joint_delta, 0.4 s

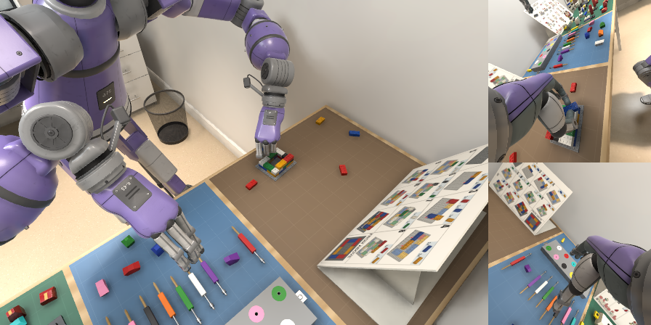R joints 69 62 -34 143 -129 97 -119, 419 -206 225, 0 0 -100, 100 0 0, 96, tips 15 -12 123, 21 106 124, 4 106 125, -13 107 122. L joints 58 68 -55 119 81 -48 -33, 387 181 47, 0 1 -100, -32 95 1, 4, tips 18 -32 107, 19 -59 108, 7 -44 65, -10 -41 57. Torso joints 404. Base. Camera 658 -331 655, -37 55 -75, 85 52 -4

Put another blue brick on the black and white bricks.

R500500500500501500500500 L594410504275702268060496t501492496i501509495m500499497r500498499 B500500500
